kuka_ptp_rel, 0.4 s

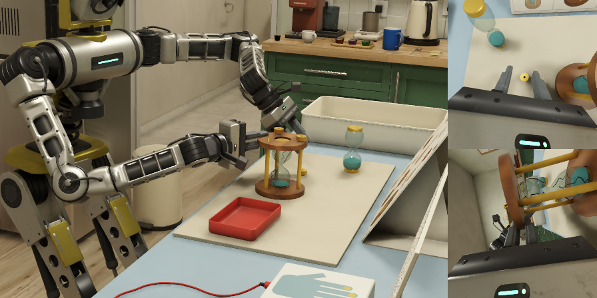R joints 33 7 -39 88 -93 36 35, 502 130 939, 31 95 0, 0 0 -100, 12. L joints 89 57 -98 112 -135 76 64, 531 287 895, 60 24 -76, 8 -97 -24, 40. Torso joints 349. Base. Camera 1401 -1405 1451, -53 80 -29, 83 56 3

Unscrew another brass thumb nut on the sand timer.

R: PTP_REL {A1 0.11, A2 0.06, A3 -0.05, A4 0.12, A5 -0.12, A6 -0.03, A7 0.29}
R: GRIP(0.1)
L: PTP_REL {A1 13.31, A2 -2.38, A3 -1.17, A4 -6.73, A5 22.26, A6 4.79, A7 -56.20}
SET_torso({t1 -1.0})
